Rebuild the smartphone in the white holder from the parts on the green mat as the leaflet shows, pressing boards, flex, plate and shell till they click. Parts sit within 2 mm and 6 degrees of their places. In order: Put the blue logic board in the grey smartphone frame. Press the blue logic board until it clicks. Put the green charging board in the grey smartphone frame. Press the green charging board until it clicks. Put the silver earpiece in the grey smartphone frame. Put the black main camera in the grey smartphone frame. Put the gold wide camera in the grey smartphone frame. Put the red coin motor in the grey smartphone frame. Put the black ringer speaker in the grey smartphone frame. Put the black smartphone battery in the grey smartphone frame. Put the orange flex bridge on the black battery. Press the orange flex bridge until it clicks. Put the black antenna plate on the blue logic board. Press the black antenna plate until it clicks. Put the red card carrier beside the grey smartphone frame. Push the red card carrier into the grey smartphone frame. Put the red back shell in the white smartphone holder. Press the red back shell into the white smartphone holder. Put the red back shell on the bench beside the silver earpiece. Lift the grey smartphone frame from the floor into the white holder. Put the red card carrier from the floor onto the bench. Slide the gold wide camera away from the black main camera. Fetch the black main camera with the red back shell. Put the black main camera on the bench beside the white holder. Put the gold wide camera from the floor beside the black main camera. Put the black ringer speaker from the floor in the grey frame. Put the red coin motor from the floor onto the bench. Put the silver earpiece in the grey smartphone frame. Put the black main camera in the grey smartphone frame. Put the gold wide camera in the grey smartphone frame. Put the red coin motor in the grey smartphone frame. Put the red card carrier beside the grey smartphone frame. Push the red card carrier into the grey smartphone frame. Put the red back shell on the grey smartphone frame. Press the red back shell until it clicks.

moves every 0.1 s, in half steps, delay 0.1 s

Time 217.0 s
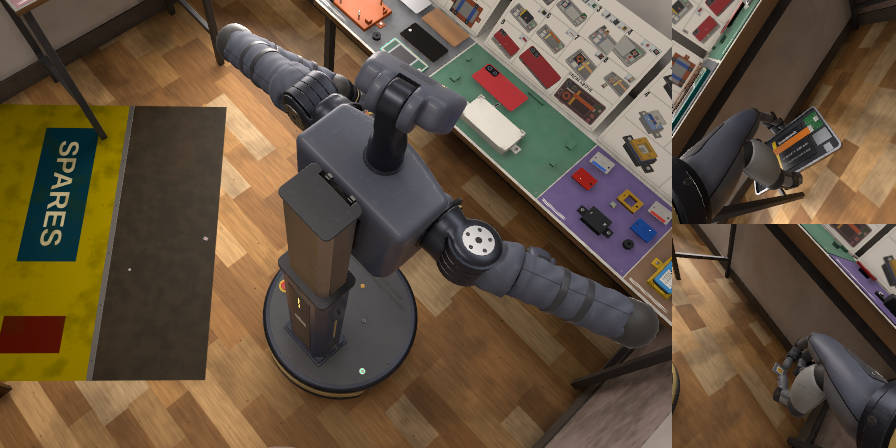C566 R644871379492600503540500592003t518533606i519559608m507543569r490541562l479540556e647757312 L538867499498600507404500472073t515494625i524406626m507406625r490457556l478458551e449774490

L500428500
L500422500500496500500
L500418500
L500418497498496499500
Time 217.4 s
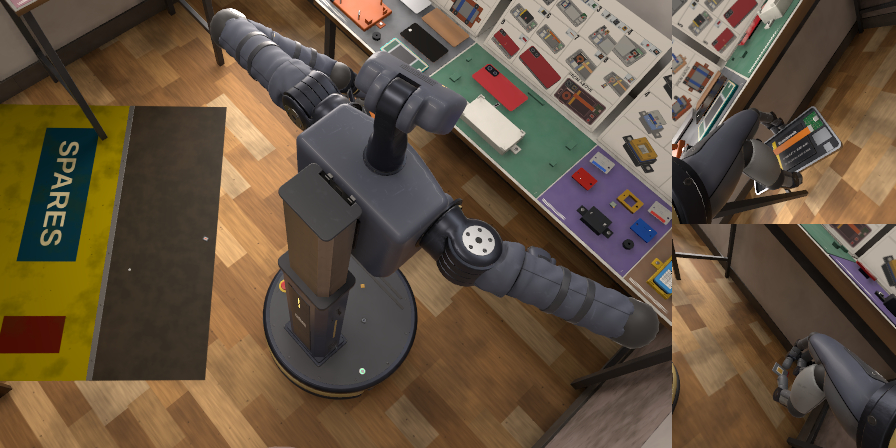C566 R644871379492600503540500592003t518533606i519559608m507543569r490541562l479540556e647757312 L538853499498600507405500469073t515494625i524406626m507406625r490457556l478458551e447763492

L500418500
L500418500500496500500
L500418500
L498418499499496502500
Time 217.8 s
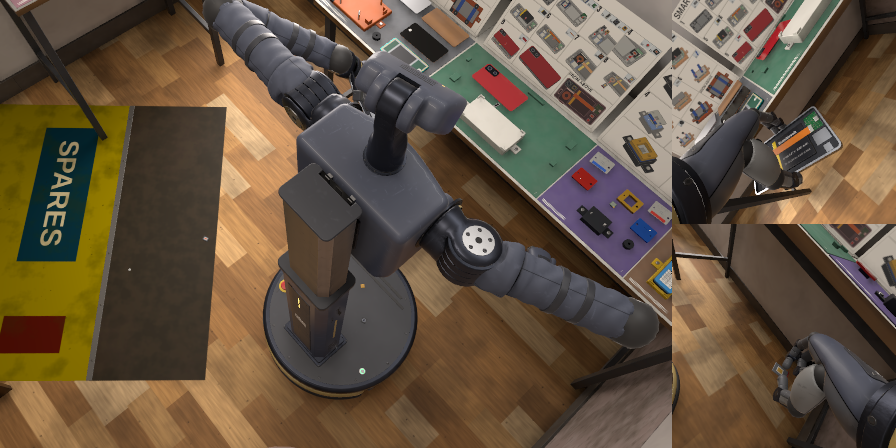C566 R644871379492600503540500592003t518533606i519559608m507543569r490541562l479540556e647757312 L538835499498600507406500467073t515494625i524406626m507406625r490457556l478458551e445749493

L503418500500496500500
L514422496500494500500
L529430494500492500500
L550452491498490499500
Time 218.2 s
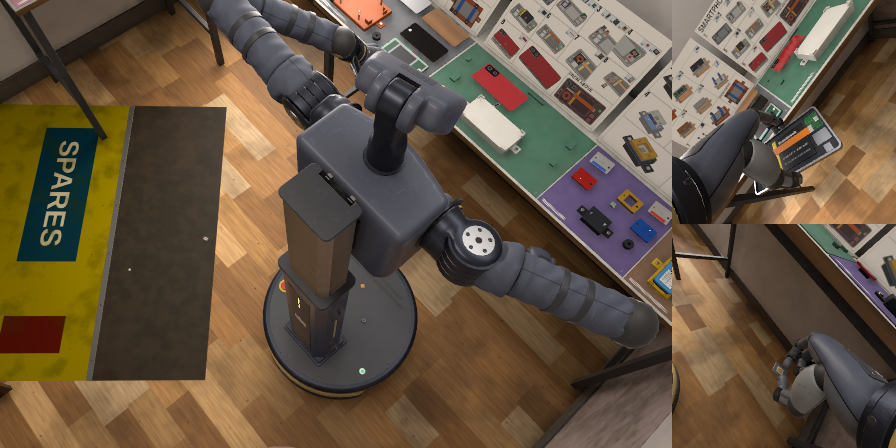C566 R644871379492600503540500592003t518533606i519559608m507543569r490541562l479540556e647757312 L539818499498600507407500464073t515494625i524406626m507406625r490457556l478458551e444737491

L567476487498490499500
L576492487500488500500e564680527
L579498487500488500500e589666520
L583500485500488500500e607634514
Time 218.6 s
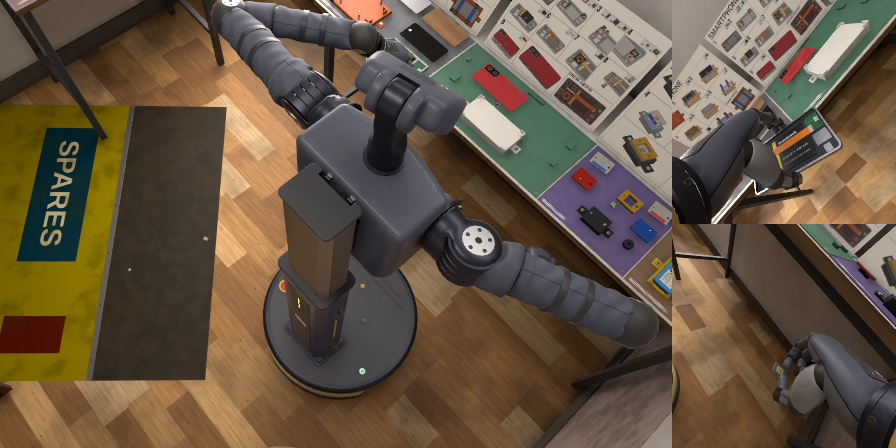C566 R643871379492600503540500592003t518533606i519559608m507543569r490541562l479540556e647756312 L552811496498600506410500456073t515494625i524406626m507406625r490457556l478458551e451762495

L582500482500488500500t501483499i500510501m499508499e614604510
L581500484502488501500e614578507
L580500485502488501500
L578498484501488498500
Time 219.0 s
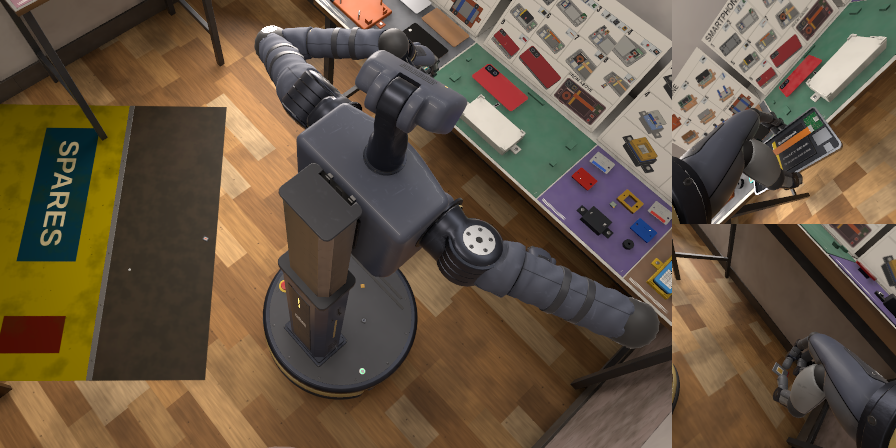C566 R644871379492600503540500592003t518533606i519559608m507543569r490541562l479540556e647756312 L569812493497600505414500449073t515495625i524407626m506407625r490457556l478458551e475786498

L580498482501488498500
L578500484501488498500
L577502482500488500500
L573504481500490500500
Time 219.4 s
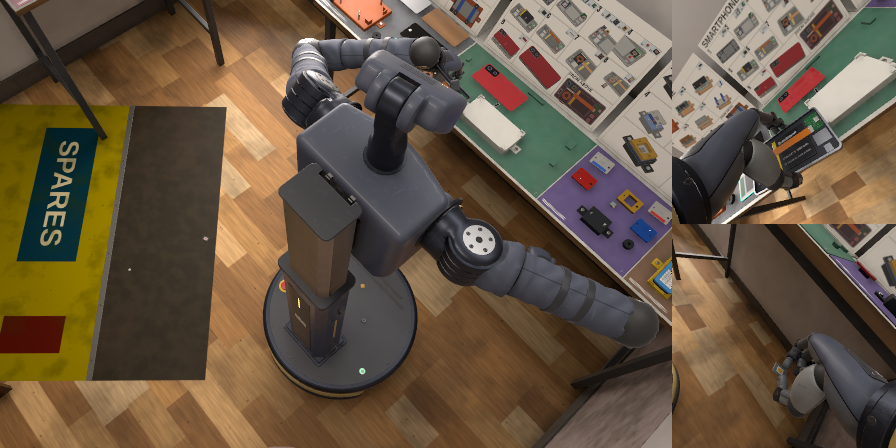C566 R644871379492600503540500592003t518533606i519559608m507543569r490541562l479540556e647756312 L587812490497600505419500441073t515495625i524407626m506407625r490457556l478458551e497794496

L568506477501492498500
L561510476501494498500
L557514475
L551516473500498500500
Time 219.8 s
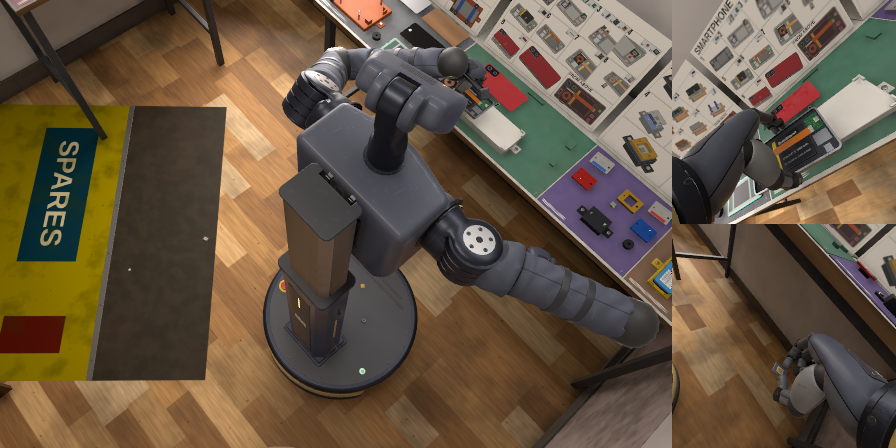C566 R644871379492600503540500592003t518533606i519559608m507543569r490541562l479540556e647756312 L601813485496600505423500436073t515495625i524407626m506407625r490457556l478458551e514797492

L546516472
L544518472
L541518472e534502482
L539518471e534502482
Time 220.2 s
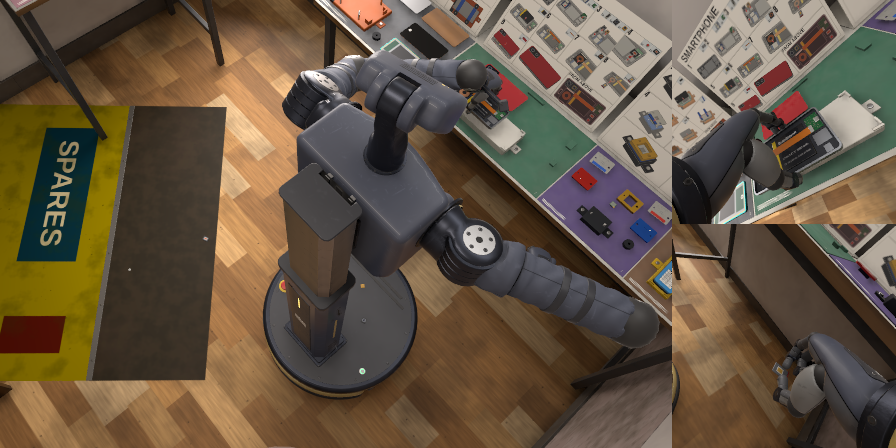C566 R644871379492600503540500592003t518533606i519559608m507543569r490541562l479540556e647756312 L612817479496600505424500435073t515495625i524407626m506407625r490457556l478458551e524798487

L539518473e534504479
L535518475e530504478
L530514478e524502481
L518506486e515500489
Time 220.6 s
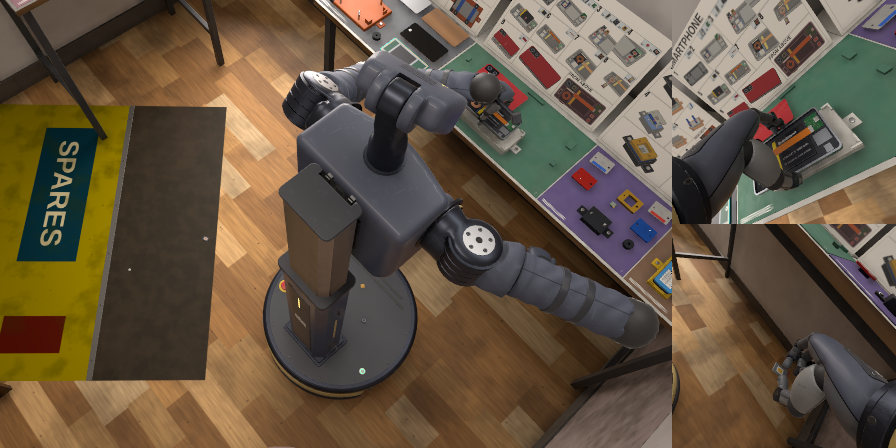C566 R644871379492600503540500592003t518533606i519559608m507543569r490541562l479540556e647756312 L620822473496600505424500435073t515495625i524407626m506407625r490457556l478458551e531799483

L507500495e504500498
hold
hold
hold
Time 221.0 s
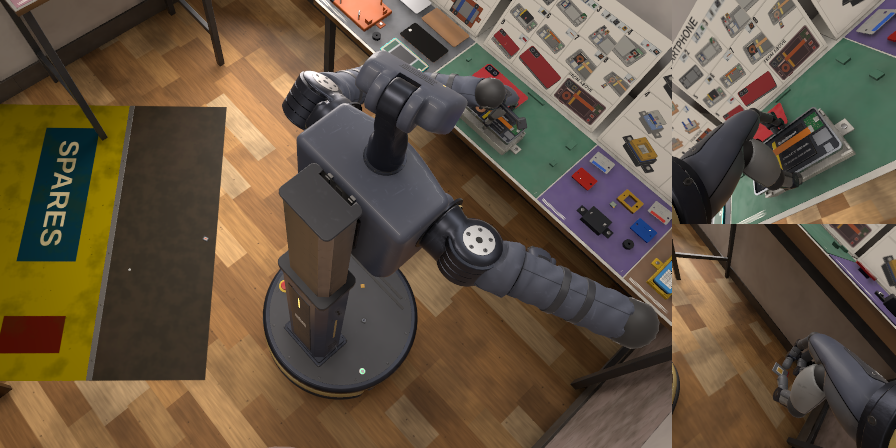C566 R644871379492600503540500592003t518533606i519559608m507543569r490541562l479540556e647756312 L623823472496600505424500435073t515495625i524407626m506407625r490457556l478458551e534799481

hold
hold
hold
L499504502498500499500
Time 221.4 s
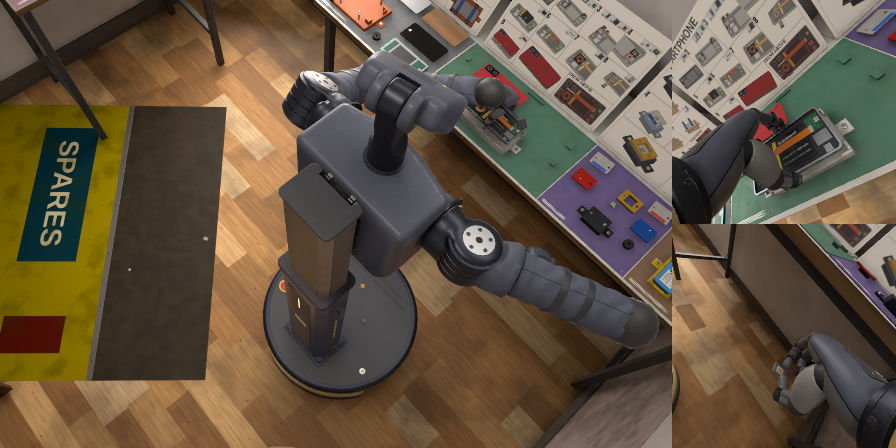C566 R644871379492600503540500592003t518533606i519559608m507543569r490541562l479540556e647756312 L623823472496600505424500435073t515495625i524407626m506407625r490457556l478458551e533799481

L499512502498500496500
L500514500498500496500
L500512500497500497500
L500512500
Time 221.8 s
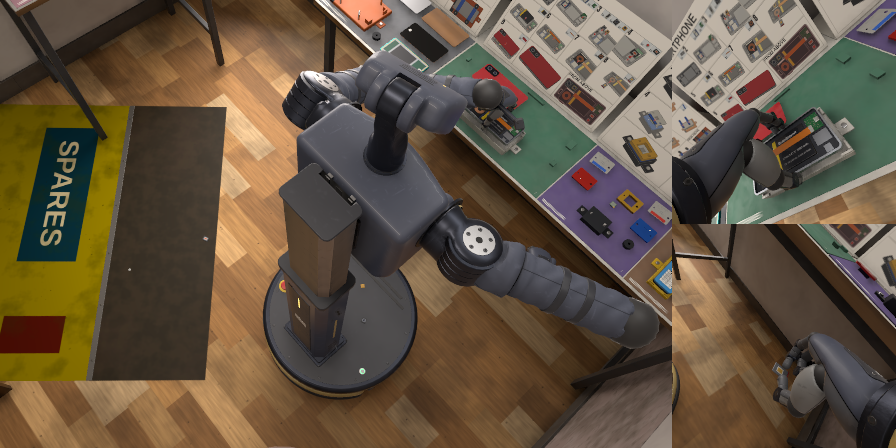C566 R644871379492600503540500592003t518533606i519559608m507543569r490541562l479540556e647756312 L623825472498600504424501435073t515495625i524407626m506407625r490457556l478458551e532800481

L500510500
L500508500
L498508499
hold
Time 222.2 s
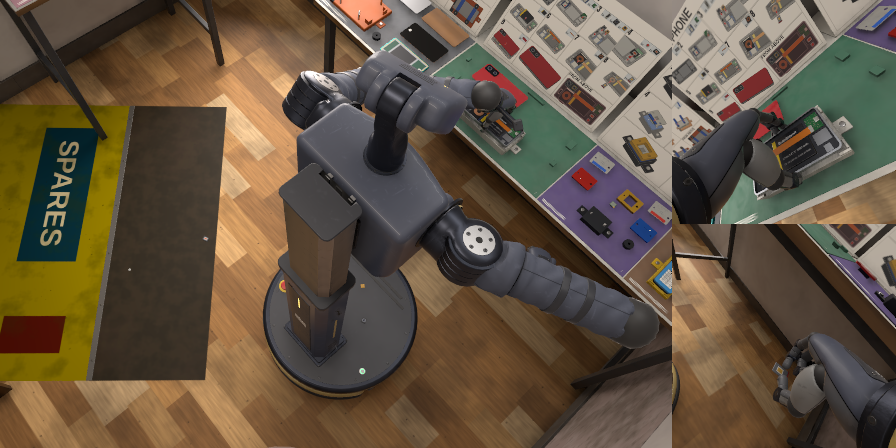C566 R644871379492600503540500592003t518533606i519559608m507543569r490541562l479540556e647756312 L623827472498600503424501435073t515495625i524407626m506407625r490457556l478458551e531801481

hold
hold
hold
L500500500t501489500i499506501m500505500
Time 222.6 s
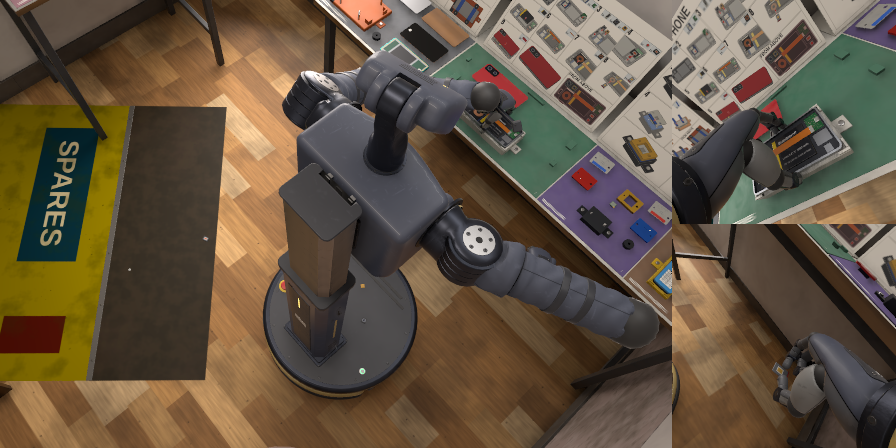C566 R644871379492600503540500592003t518533606i519559608m507543569r490541562l479540556e647756312 L623828472498600503424501435073t515495625i524407626m506407624r490457556l478458551e531801481

Lt500497500i500501500m500501500
Lt500501500i500499500m500499500
Lt500502500i500498500m500498500
Lt500503500i500497500m500497500
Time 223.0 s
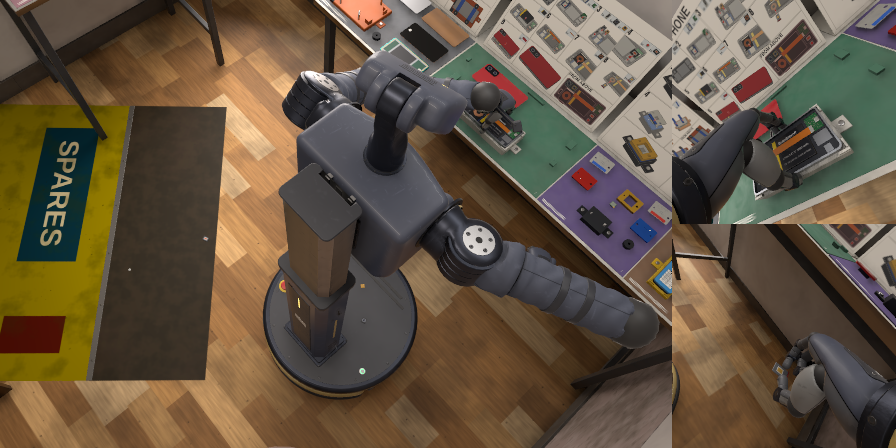C566 R644871379492600503540500592003t518533606i519559608m507543569r490541562l479540556e647756312 L623828472498600503424501435075t515496625i524406626m506406625r490457556l478458551e531801480

Lt500507500i500495500m500495500r500501501l500500501
Lt500511500i500491499m500493501r500502504l500502503
Li500495499r500501503l501503504
Li500499500r500501506l500501503
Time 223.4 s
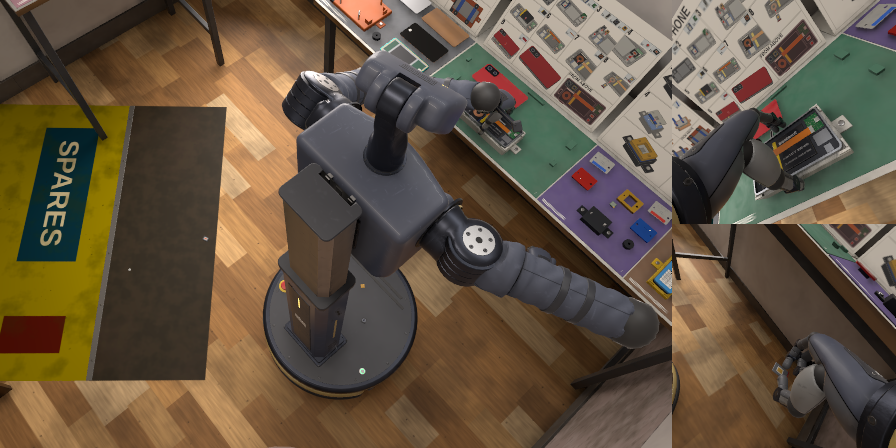C566 R644871379492600503540500592003t518533606i519559608m507543569r490541562l479540556e647756312 L623828472498600503424501435089t515504625i524399626m506400625r490458557l478458552e531801480

Ll500500502
Ll500500502
Lr500500502
Lr500500502l500500502
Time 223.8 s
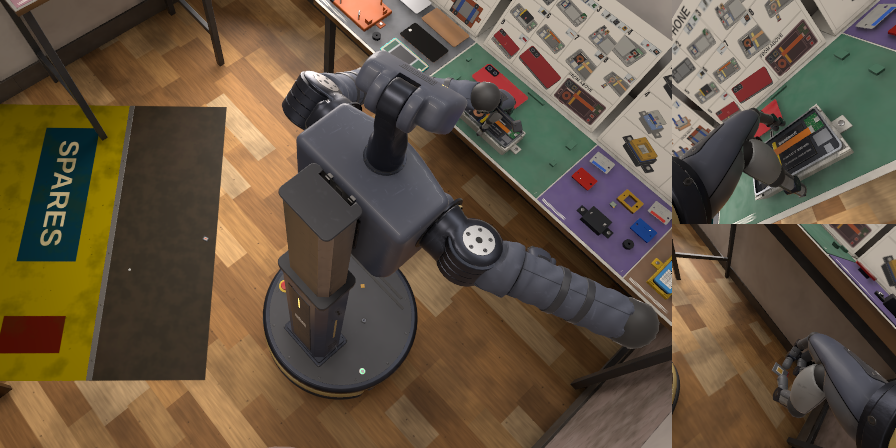C566 R644871379492600503540500592003t518533606i519559608m507543569r490541562l479540556e647756312 L623828472498600503424501435096t515509624i524398625m506397626r490459563l478460556e531801480

Lr500500502
Ll500500502
Lr500501501
Ll501500501
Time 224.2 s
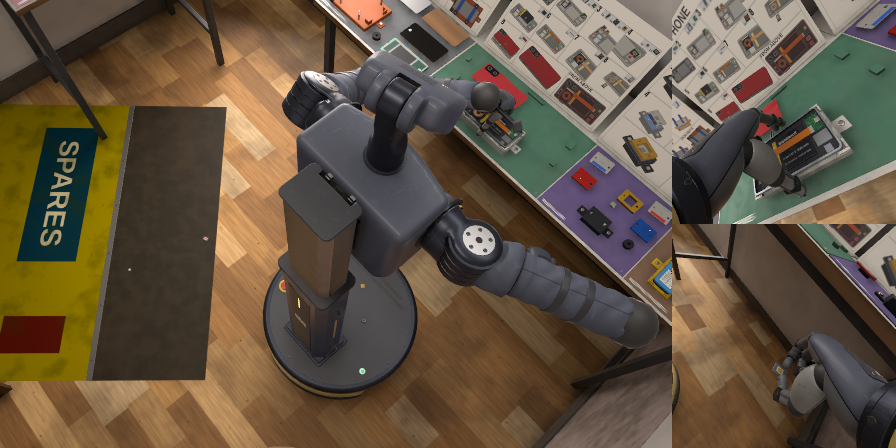C566 R644871379492600503540500592003t518533606i519559608m507543569r490541562l479540556e647756312 L623828472498600503424501435096t515509624i524398625m506397626r490459565l478460558e531801480

hold
Ll501501501
hold
L500482500
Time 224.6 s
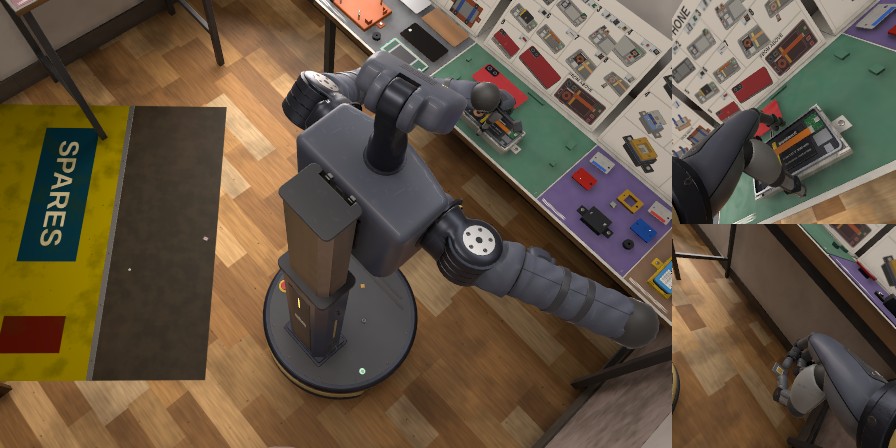C566 R644871379492600503540500592003t518533606i519559608m507543569r490541562l479540556e647756312 L623828472498600503424501435096t515509624i524398625m506397626r490460566l479460559e531801480

L500462500
L496446502498502499500
L486442507497502497500
L459450522492506493500
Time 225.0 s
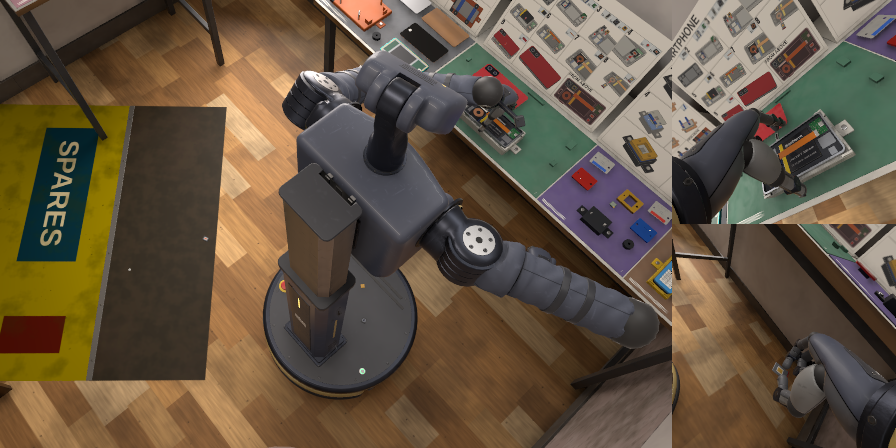C566 R644871379492600503540500592003t518533606i519559608m507543569r490541562l479540556e647756312 L623821472499600503424501436096t515509624i524398626m506397626r490460566l479461560e532799482

L427460540487510491500e421496545
L408470550482512490500e388498548
L403476553479512487500e376498540
L407480551479512487500
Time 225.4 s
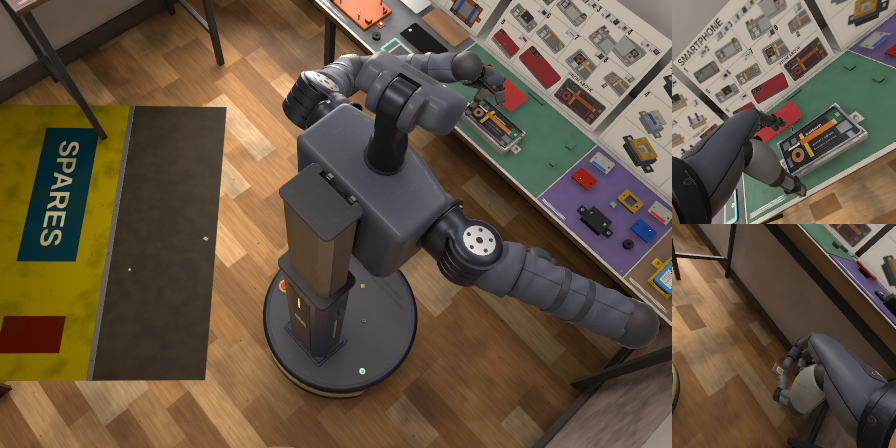C566 R644871379492600503540500592003t518533606i519559608m507543569r490541562l479540556e647756312 L610812479505600494420500440096t515509624i524398626m506397626r490460566l479461560e518798490

L412480548481512488500
L430482537485510492500
L451488526490508494500
L474494514
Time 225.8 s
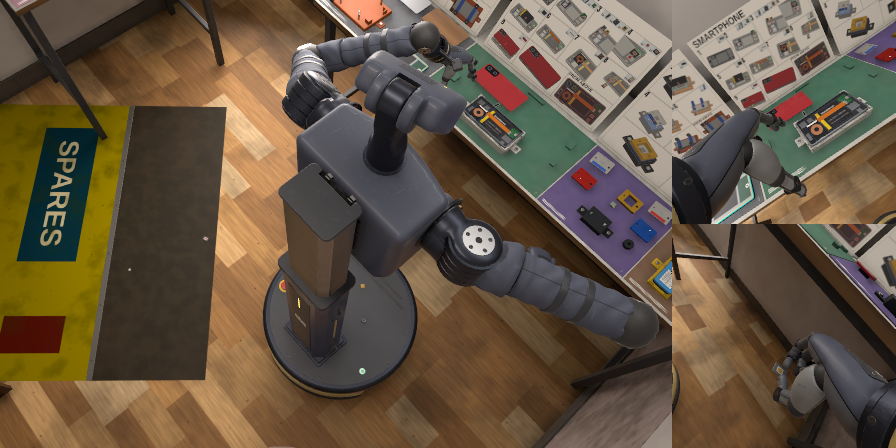C566 R643871379492600503540500592003t518533606i519559608m507543569r490541562l479540556e647756312 L592808488512597480415500447096t515509624i524398626m506397626r490460566l479461560e493796495

hold
hold
hold
hold
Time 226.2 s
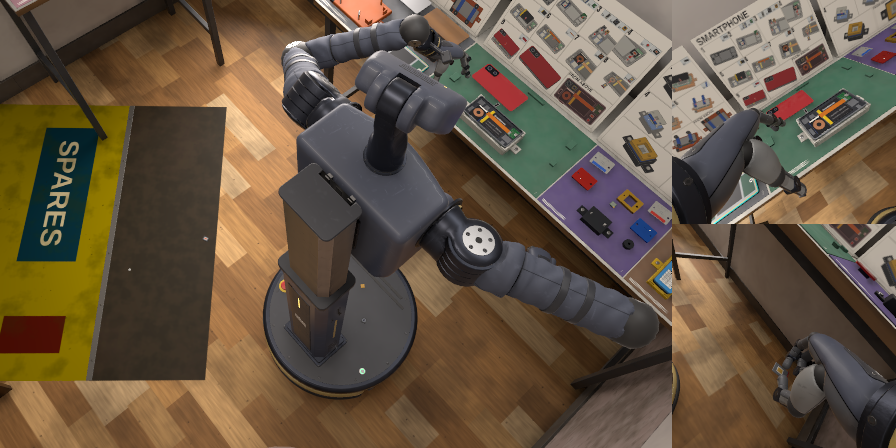C566 R644871379492600503540500592003t518533606i519559608m507543569r490541562l479540556e647756312 L588807490514597478414500449096t515509624i524398626m506397626r490460566l479461560e488795495

Lt500501500i499499500m500504500
Li496498499m499521495
Lt500502499i494497499m498547479
Lt500503499i493496498m500551457
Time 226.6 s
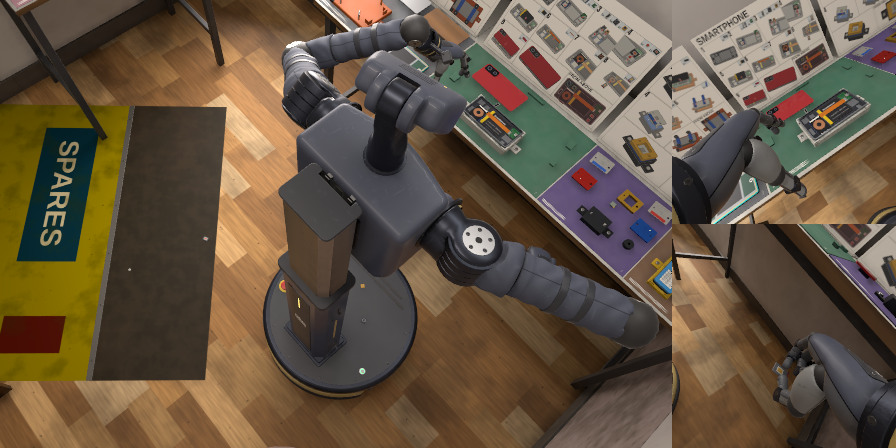C566 R644871379492600503540500592003t518533606i519559608m507543569r490541562l479540556e647756312 L588807490513597478414500449089t515509624i521398625m505413623r490460566l479461560e488795495

Lm501532458
Lm501512476
Li499500500m500503493
Lm501501495
